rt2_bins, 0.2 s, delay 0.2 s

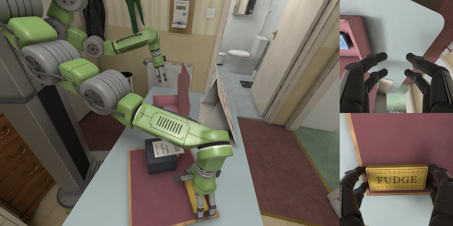R 574 -458 22, 0 0 -100, -12 99 0, 123, tips 18 -69 147, 18 70 147, -18 69 147, -18 -68 146. L 499 220 139, 26 0 -96, 0 100 0, 34, tips 18 25 146, 18 -25 146, -18 -25 147, -18 25 147. Base. Camera 428 -687 553, 12 79 -61, 99 -10 6

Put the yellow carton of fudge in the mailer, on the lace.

0 128 128 128 128 128 128 67 128 126 129 128 129 129 128 130 128 128 129 129 128 128 128 128 128 128 186 128 128 128 128 128 128 128 128 128 128 128 128 128 128 128
